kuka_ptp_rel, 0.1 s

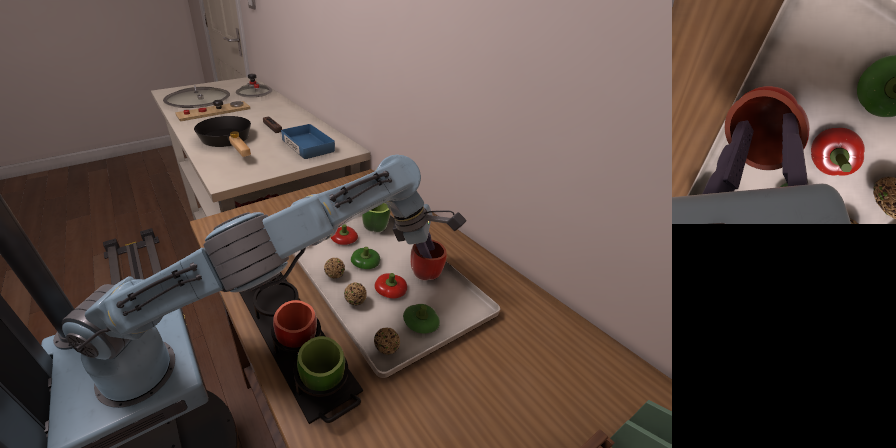R joints 47 53 69 73 -99 88 -136, 689 -218 70, 30 -33 -89, -75 -66 -1, 33. Torso joints 297. Camera 223 -631 587, 40 70 -59, 87 -50 0

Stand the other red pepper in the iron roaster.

PTP_REL {A1 -0.02, A2 0.02, A3 -0.03, A4 -0.07, A5 0.01, A6 -0.01, A7 -0.05}
GRIP(40.3)
